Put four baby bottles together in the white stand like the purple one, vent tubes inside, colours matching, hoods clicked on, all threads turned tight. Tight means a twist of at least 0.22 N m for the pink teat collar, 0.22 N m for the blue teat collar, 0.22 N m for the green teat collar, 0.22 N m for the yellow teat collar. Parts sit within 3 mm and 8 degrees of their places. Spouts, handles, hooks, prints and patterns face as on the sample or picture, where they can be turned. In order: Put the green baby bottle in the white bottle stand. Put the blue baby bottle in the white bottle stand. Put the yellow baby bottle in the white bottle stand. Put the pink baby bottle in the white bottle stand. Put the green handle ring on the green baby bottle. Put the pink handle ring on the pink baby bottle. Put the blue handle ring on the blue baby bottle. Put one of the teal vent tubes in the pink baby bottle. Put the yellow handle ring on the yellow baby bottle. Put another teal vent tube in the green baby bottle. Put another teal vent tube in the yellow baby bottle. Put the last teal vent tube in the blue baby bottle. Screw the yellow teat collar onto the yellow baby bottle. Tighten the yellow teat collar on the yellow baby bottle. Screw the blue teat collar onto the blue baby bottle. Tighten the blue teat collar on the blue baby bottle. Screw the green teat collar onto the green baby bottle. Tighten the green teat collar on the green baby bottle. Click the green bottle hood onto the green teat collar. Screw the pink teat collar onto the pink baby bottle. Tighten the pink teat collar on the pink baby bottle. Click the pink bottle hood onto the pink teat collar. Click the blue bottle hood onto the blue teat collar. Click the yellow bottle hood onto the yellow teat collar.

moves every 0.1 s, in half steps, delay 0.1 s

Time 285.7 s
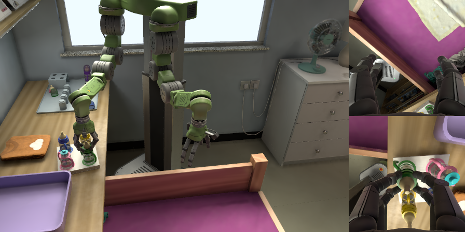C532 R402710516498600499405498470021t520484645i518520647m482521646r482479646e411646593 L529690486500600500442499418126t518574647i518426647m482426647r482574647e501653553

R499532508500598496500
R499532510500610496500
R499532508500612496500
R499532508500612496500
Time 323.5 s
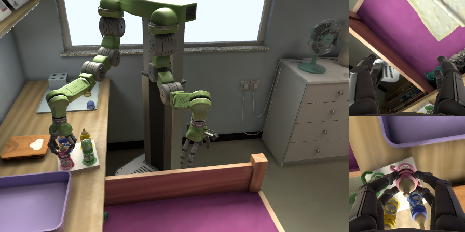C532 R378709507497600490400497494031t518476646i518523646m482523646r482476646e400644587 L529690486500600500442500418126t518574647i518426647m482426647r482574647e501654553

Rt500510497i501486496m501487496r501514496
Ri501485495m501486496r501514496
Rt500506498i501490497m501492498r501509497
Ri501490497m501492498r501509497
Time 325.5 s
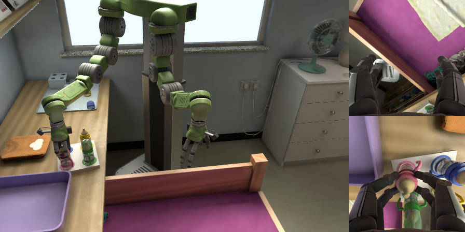C532 R378711507500600499486501599031t518476646i518523646m482522645r482477646e399645582 L529690486500600500442500418126t518574647i518426647m482426647r482574647e501654553

R500510506500614500500
R500510506500614498500
R500510506500614498500
R500510506500614498500e500502500
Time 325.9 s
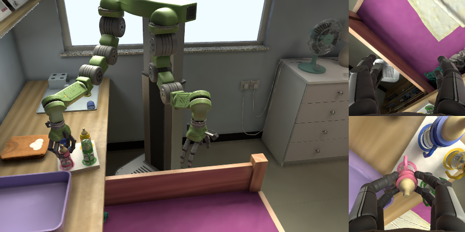C532 R378711507499600499555501584031t518476646i518523646m482522645r482477646e399647582 L529690486500600500442500418126t518574647i518426647m482426647r482574647e501654553

R500510506502612500500
R499510508502612500500
R501510508500614500500
R500510506500614500500
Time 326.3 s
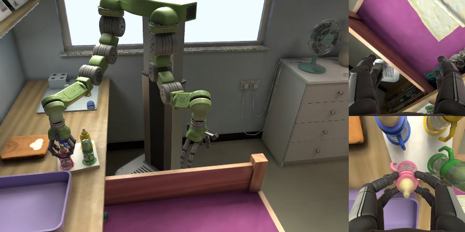C532 R378712507500600500599500517031t518477646i518523646m482523645r482477646e399647581 L529690486500600500442500418126t518574647i518426647m482426647r482574647e501654553

R500510506500614498500
R499510508500614498500
R501508508500614500500
R502510506500612500500
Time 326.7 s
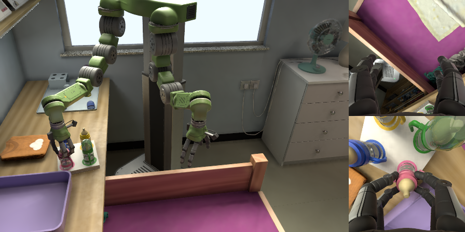C532 R378712507500600499579500439031t518477646i518523646m482523645r482477646e398649582 L529690486500600500442500418126t518574647i518426647m482426647r482574647e501654553

R502510506500612500500
R501508508500614498500
R501508508500614498500
R500510506500606498500
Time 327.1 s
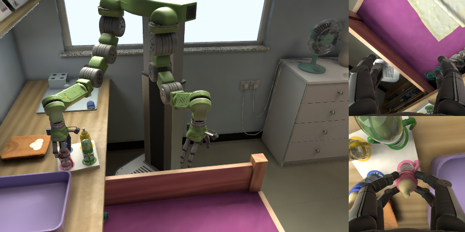C532 R378712507499600499509499400031t518477646i518523646m482523646r482477646e399651582 L529690486500600500442500418126t518574647i518426647m482426647r482574647e501654553

R500510506500590500500
R502506506502564500500
R502500504502532500500
R500498504
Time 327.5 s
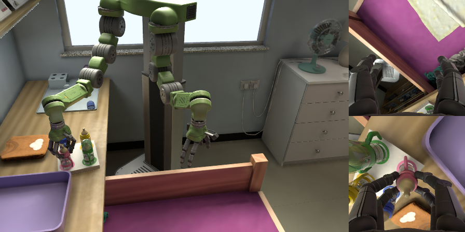C532 R378712507500600499442499418031t518477646i518523646m482523646r482477646e399651582 L529690486500600500442500418126t518574647i518426647m482426647r482574647e501654553

R500498504500502500500
hold
Rt500506498i501490497m501492498r501509498
Ri501490497m501492498r501509498
Rt500504499i501494499m501495499r501505499
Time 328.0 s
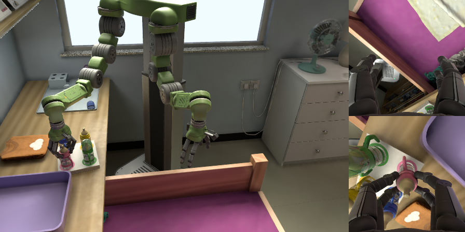C532 R378712507500600500436500423031t519476646i518523646m482523646r482476646e399651582 L529690486500600500442500418126t518574647i518426647m482426647r482574647e501654553

Rt500501500i500499500m500499500r500501500
R500496504t500499500i500501500m500501500r500499500
Rt500499500i500501500m500501500
R500496504500490500500t500498500i500502500m500502500r500498500
R502496502500470500500t500498500i500502500m500502500r500498500
R502498502500442500500t500497500i500503500m500503500r500497500
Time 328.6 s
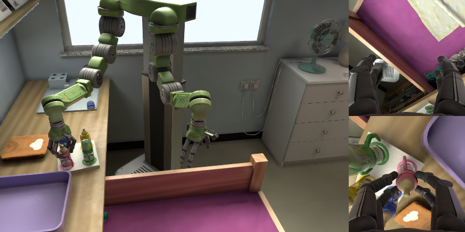C532 R377711507500600500440500420036t519474646i518526646m482525646r482474646e399651582 L529690486500600500442500418126t518574647i518426647m482426647r482574647e501654553

R500498504500414500500t500499500i500502500
R500498504500396500500r500499500
R500498502500390500500
R500496502500388500500
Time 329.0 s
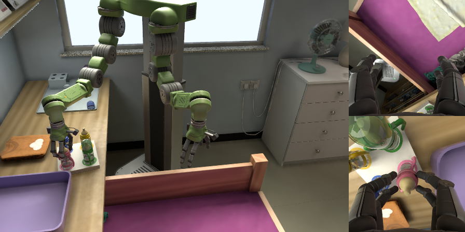C532 R378711507500600500500500400040t519472646i518528646m482528646r482472646e399651582 L529690486500600500442500418126t518574647i518426647m482426647r482574647e501654553

R500496504500388500500
R500498504500388500500m500499500
R500498504500388500500
R500498502500388500500m500501500
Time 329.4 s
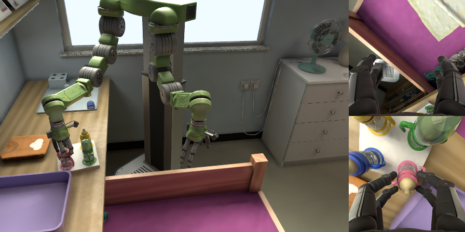C532 R378711507500600500574500433040t519472646i518528646m482528646r482472646e399650582 L529690486500600500442500418126t518574647i518426647m482426647r482574647e501654553

R502498502500388500500
R502498504502388500500
R500498504500388500500
R500496502500388500500t500499500i500501500r500499500
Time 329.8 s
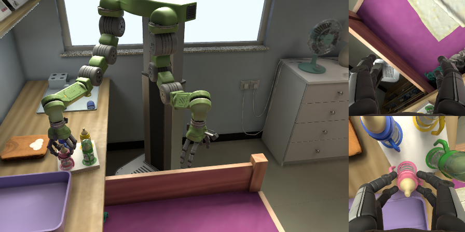C532 R378711507500600500600500509040t519472646i518528646m482528646r482472646e399648582 L529690486500600500442500418126t518574647i518426647m482426647r482574647e501654553

R500498504500388500500t500498500m500501500
R500496504500388500500
R500498504500390500500i500501500r500499500
R500498502500388500500
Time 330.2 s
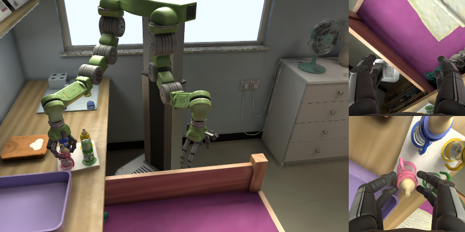C532 R378711507500600500562500579042t519471646i518529646m482529646r482471646e398646582 L529690486500600500442500418126t518574647i518426647m482426647r482574647e501654553

R502498502500388500500r500499500
R500496504500388500500
R500498504500388500500m500501500
R500498504498388500500
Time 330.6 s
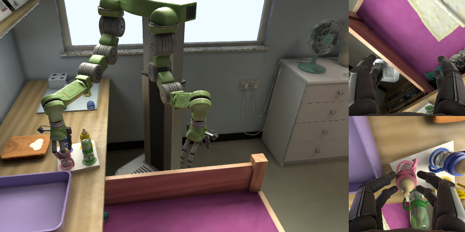C532 R378710507500600500484500599043t519471646i518530646m482529646r482470646e399644581 L529690486500600500442500418126t518574647i518426647m482426647r482574647e501654553

R502498504498388500500
R500498504500388500500
R500496502500388500500
R500496502500388500500e498476494
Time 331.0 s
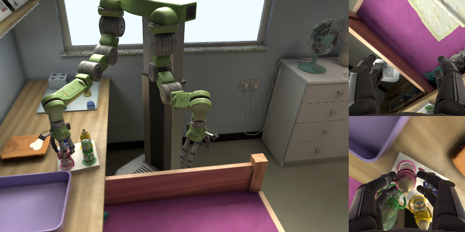C532 R378710507500600500416500555043t519471646i518530646m482530646r482470646e399642582 L529690486500600500442500418126t518574647i518426647m482426647r482574647e501654553

R500498504500390500500e498488496
R500498502500400500500
R500500504500420500500
R500496502500448500500
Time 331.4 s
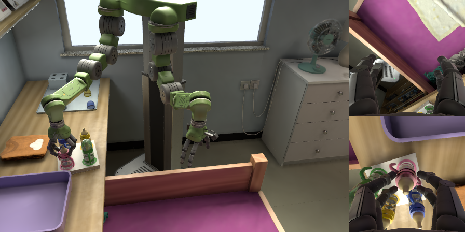C532 R378710507500600500402500482043t519471646i518530646m482530646r482470646e398639581 L529690486500600500442500418126t518574647i518426647m482426647r482574647e501654553

R500498504500476500500
hold
hold
R502494502t500501500i500498500m500498500r500502500
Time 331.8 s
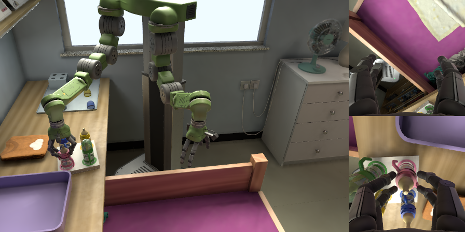C532 R378710507500600500406500466043t519471646i518530646m482530646r482470646e398638581 L529690486500600500442500418126t518574647i518426647m482426647r482574647e501654553

R504492502t500507500i500493500m500493500r500507500
Rt500511500i500488500m500489500r500512500
Rt500511500i500488500m500489500r500512500
R500502504t500502500i500496499m500496499r500504499
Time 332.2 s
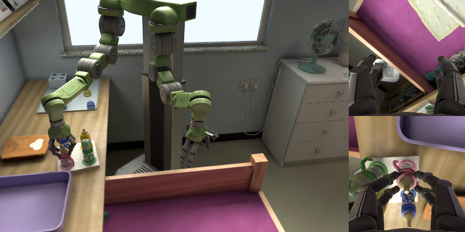C532 R378709507500600500406500466028t519478646i518522647m482523646r482478647e399638581 L529690486500600500442500418126t518574647i518426647m482426647r482574647e501654553

Rt500511496i500482493m500482493r500518493
R500510504t500523489i500466482m500466483r500534482
R500518506t500527486i500462478m500462479r500539478
R501524508t499527486i500459475m500459476r500542475
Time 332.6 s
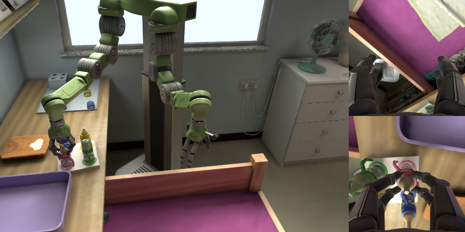C532 R378710507500600500406500466023t519481645i518520646m482520646r482479646e399638581 L529690486500600500442500418126t518574647i518426647m482426647r482574647e501654553

R501532510500504498500t499528485i500457473m500458474r500543473
R501534510502522498500t499527485
R501534510502546498500
R501534510502576498500
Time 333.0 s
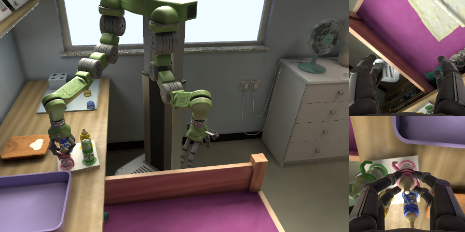C532 R378710507499600499404499472022t519482645i518520646m482521646r482479646e399638581 L529690486500600500442499418126t518574647i518426647m482426647r482574647e501654553

R501534510500600498500
R501534510500612496500
R501534510500614496500
R501534510500614496500
